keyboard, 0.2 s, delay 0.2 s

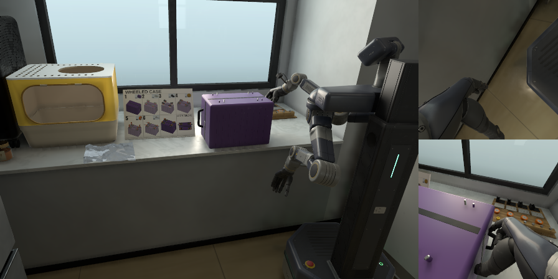R 362 503 1648, -48 87 -12, -25 0 97, 55, tips 15 0 125, 16 95 126, 6 44 74, -10 40 66, -21 39 59. L 405 852 1245, -24 86 -45, 7 -44 -89, 96, tips 15 12 123, 21 -106 124, 4 -106 125, -13 -107 122, -28 -104 102. Base. Camera 1392, 1 41 91, 100 -3 0

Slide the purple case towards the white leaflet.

R> a1 x21 thumb -2 12 0 index 0 -12 0 middle 0 0 -3 ring 0 0 -3 little 1 0 -2
